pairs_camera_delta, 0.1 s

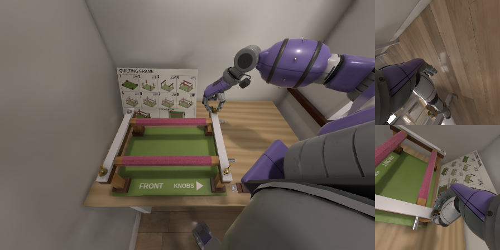R 116 -71 546, 18 68 71, -94 -10 33, 19, tips 14 30 124, 23 63 125, 6 64 125, -10 40 66. L -11 886 354, 92 31 25, 33 -94 -4, 96, tips 15 12 123, 21 -106 124, 4 -106 125, -13 -107 122. Base. Head -40 50. Camera 1326, 0 -65 -76

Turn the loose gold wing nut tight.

R: position x=-1 y=-1 z=+1 rotation rx=+0.0 ry=+9.9 rz=+11.6 grip=-2 thumb thumb_x=+2 thumb_y=+1 thumb_z=+0 middle middle_x=+0 middle_y=-2 middle_z=+0 ring ring_x=+0 ring_y=+0 ring_z=+0 | L: position x=+0 y=+0 z=+0 rotation rx=+0.0 ry=+0.1 rz=+0.1 | base forward=+0 left=+0 turn_left=+0.0
